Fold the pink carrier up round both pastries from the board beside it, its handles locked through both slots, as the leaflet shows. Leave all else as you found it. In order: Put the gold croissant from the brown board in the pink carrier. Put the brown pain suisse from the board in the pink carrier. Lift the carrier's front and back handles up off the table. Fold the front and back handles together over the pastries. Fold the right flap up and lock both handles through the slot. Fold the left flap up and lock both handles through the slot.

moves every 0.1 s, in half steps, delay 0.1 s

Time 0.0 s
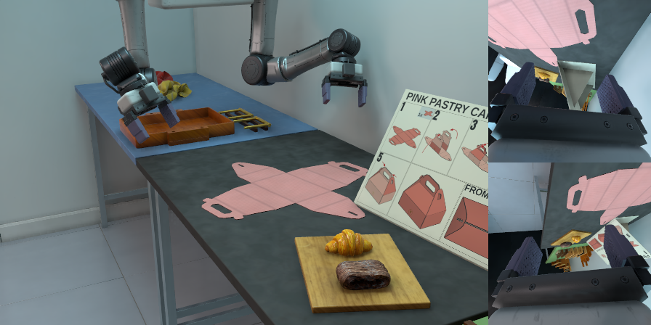C519 R449593576550583475561487578094e423582665 L571595643494584446598514510094e514583718

hold
R500496500 L500496500
R500482500e500482500 L500482500e500482500
R500466500e500464500 L500466500e500464500
R501452498e501454498 L501452498e500456500
R500450500e501456498 L500448500e501458496
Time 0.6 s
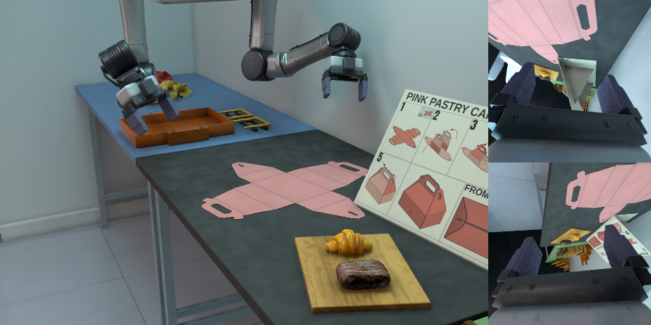C519 R448588576550583475561487578094e423579665 L571590643494584446598514510094e514579717

R500452500e501458498 L500450500e501458498
R500456500e500458500 L500458500e500458500
R500458500e500458500 L500460500e500458500
R500460500e500458500 L500460500e500458500
R500464500e499458502 L500464500e499458502
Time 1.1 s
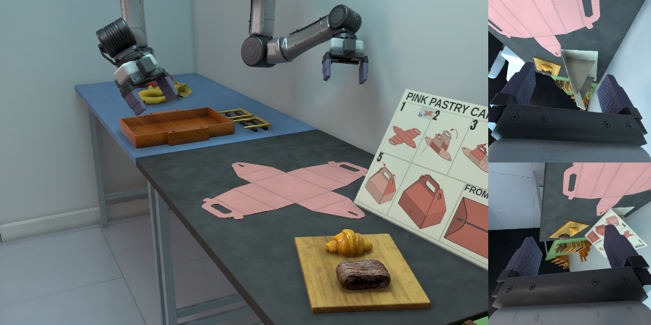C519 R448575576550583475561487578094e423567664 L571577643494584446598514510094e514567717

R500476500e498464506 L500476500e496464505
hold
hold
hold
L500498500
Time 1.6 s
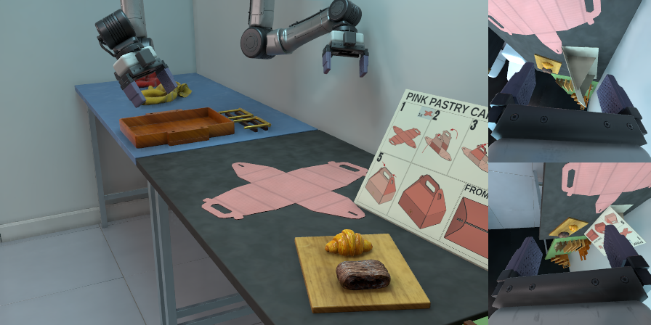C519 R448572576550583475561487578094e423560665 L571573643494584446598514510094e514560718

hold
L493502508500500500460
L480508527500500500460
L462516552500500500460e475502572
L448524570500500500460e465498600
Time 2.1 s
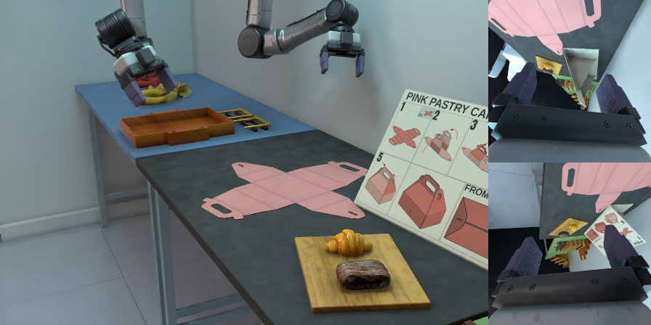C519 R449571576550583475561487578094e423560665 L568574647494584446598514510086e512561720

L441528583500500500460e454488609
L436528584500500500460e452480617
L436528584500500500468e457470621
L438528584e463460622
L436528584e453450611
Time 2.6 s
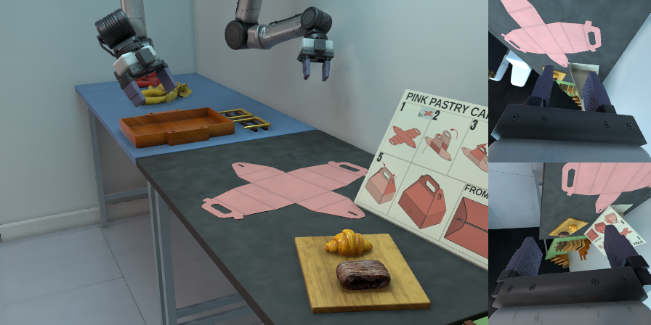C519 R449571576550583475561487578094e423560665 L552581669494584446598514511041e500557750

L436528584e463442612
L436528584e465434606
L438528586e457428592
L436528584
L437528582
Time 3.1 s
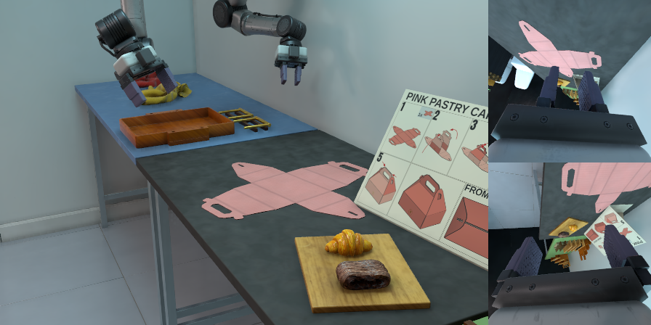C519 R449571576550583475561487578094e423560665 L534589691494584446598514511032e489540778

L438528584
L438528584
L442524577e483426551
L456520560
L472514540
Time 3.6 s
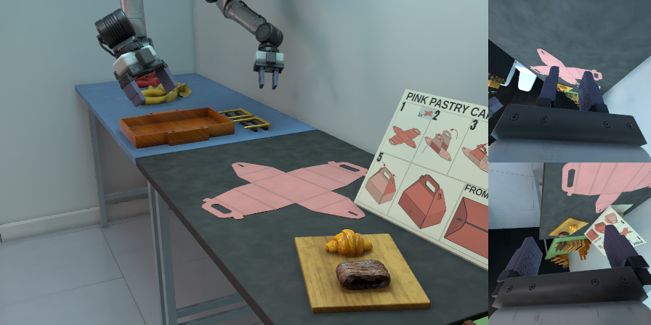C519 R448571576550583475561487578094e423560665 L518596713494584446598514511032e479519794

L486506519
hold
L501500498
hold
hold
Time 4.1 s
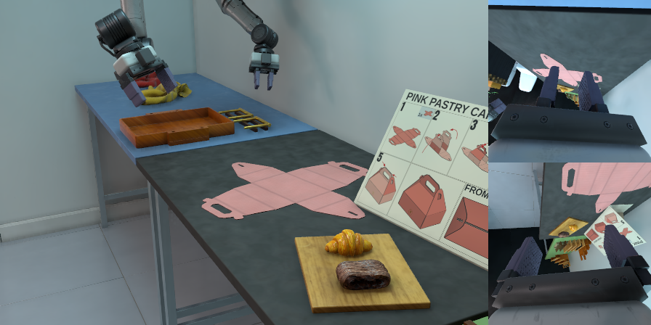C519 R449571576550583475561487578094e423560665 L516597716494584446598514510032e478514797

hold
B503500503
B511500511
B521500520
B530499529
B538498537
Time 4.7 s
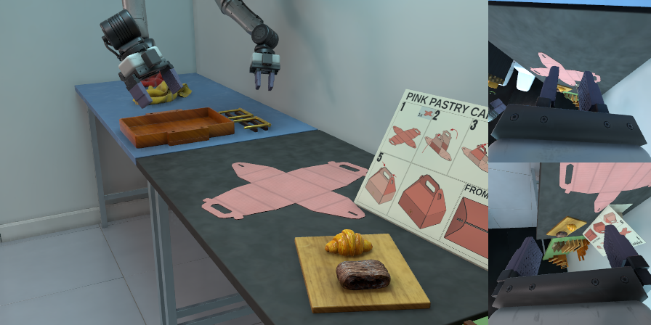C519 R454571572550583476559487580094e426560660 L517597714495584446598514513032e478514794

B546498545
B553496552
B559492557
B563489561
B566486564
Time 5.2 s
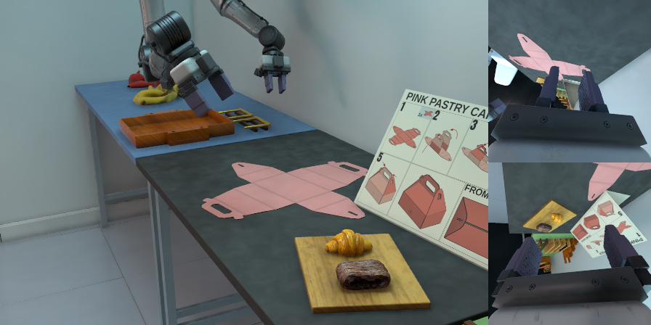C519 R489571548554583486544487589094e446560630 L526597699505584446594514530032e473514770

B567482565
B567479565
B564477564
B560474562
B555473559
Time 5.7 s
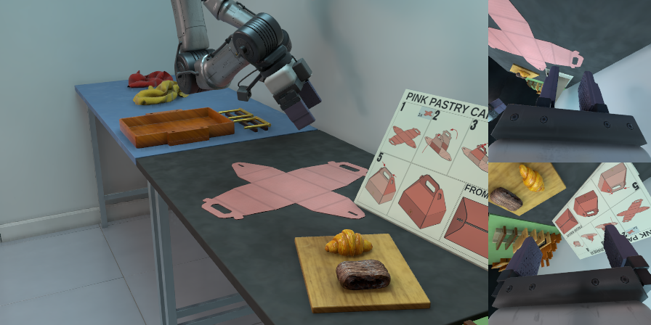C519 R537571520556583499522487597094e476560589 L537597675518584448584514552032e469514733

B549474554
B542475548
B534477540
B527481532
B519485524
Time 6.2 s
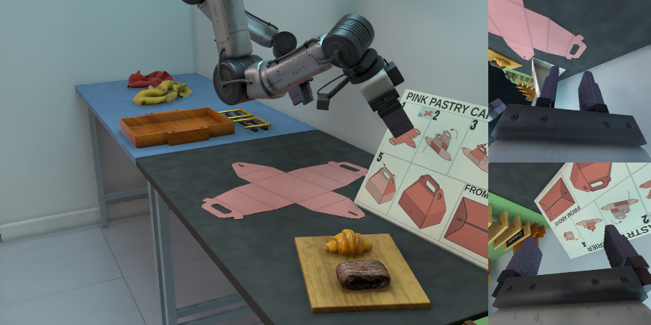C519 R573571504555583509503487599094e500560561 L544597657527584453573514567032e465514700

B512490515
B505497506
hold
hold
hold
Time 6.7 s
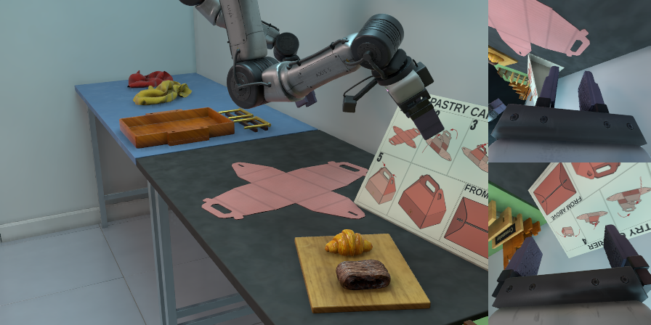C519 R583571502554583512498487599094e506560554 L545597653530584454569514571032e465514691

hold
hold
hold
hold
hold
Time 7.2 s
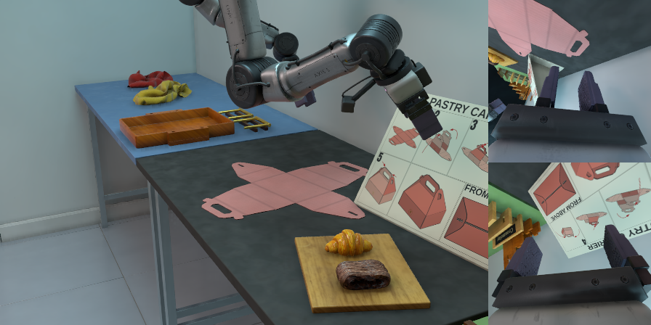C519 R582571502554583512498487599094e506560554 L545597653530584454569514571032e465514691

R492504503490486500486 L500500500505512494500
R484508509480472499500 L500500500511526488500
R475512513471462500500 L500500500516538481500
R473516514466454499500 L500500500519546478500
R470516513463448499500 L500500500520550476500
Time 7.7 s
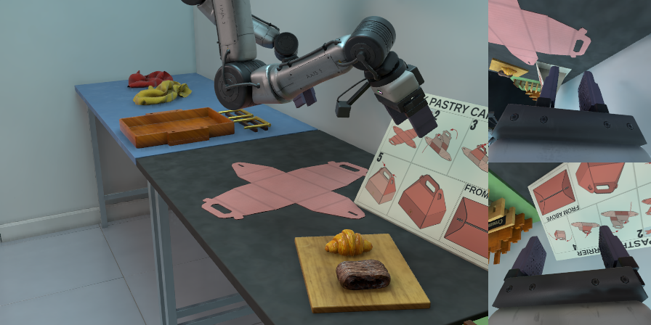C519 R578573504552585510476503597080e499561552 L545597653529585456584500555032e466515695

R469516514464448500500 L500500500520552476500
R469514514464448500500 L502500499520552476500
R470516513465448502500 L502500499520550476500
R470516513467448501500 L500502500519550478500e528504548
R470516513468448503500 L500502500519552478500
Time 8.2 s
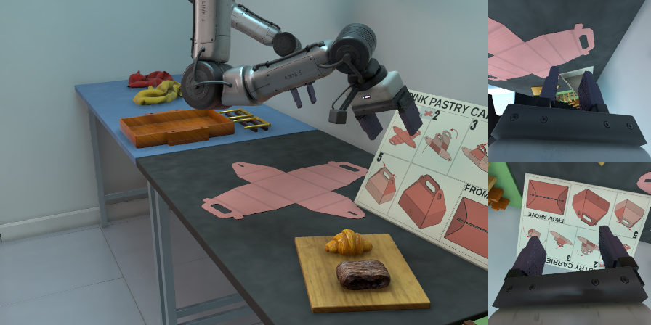C519 R570577507548588505434532568080e482560546 L545597652527587459596474508032e471515706

R471516515468446503500e440480461 L501500502519552478500
R471514515467446505500e443478459 L500500500520552479500
R470514513467446505500e448476460 L499500498520552479500
R471514515469446504500e451474463 L502500499517552479500
R469516514470446506500e454472461 L502500499518552480500
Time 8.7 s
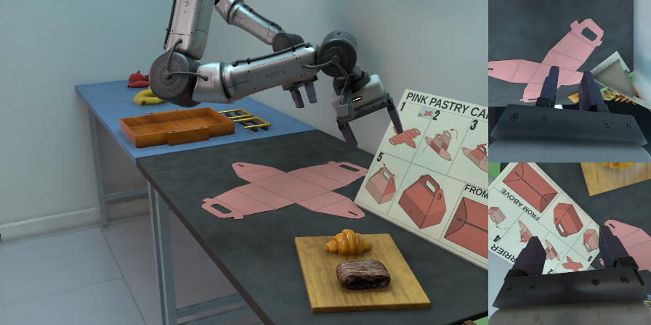C519 R562582511543590500411542516080e467555536 L545598652526589461580458457032e480517718

R470516513470446506500e457470459 L500500500518552480500
R470516513471446508500 L500500500518552480500
R471514515471446508500 L502500499518552480500
R471514515471444508500 L502500499518554480500
R470514513472444509500 L500500500516554481500
